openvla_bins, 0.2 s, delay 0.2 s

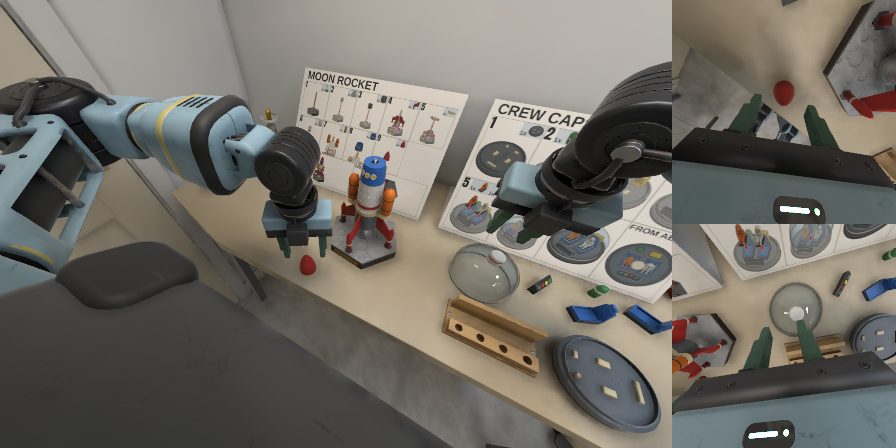R 286 11 372, 12 46 88, 88 36 -31, 35. L -63 54 455, 0 66 75, 100 -2 2, 60. Base. Camera 447, 0 -66 -76

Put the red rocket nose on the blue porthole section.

128 128 128 128 128 128 81 128 138 139 128 128 128 140 128 128 128
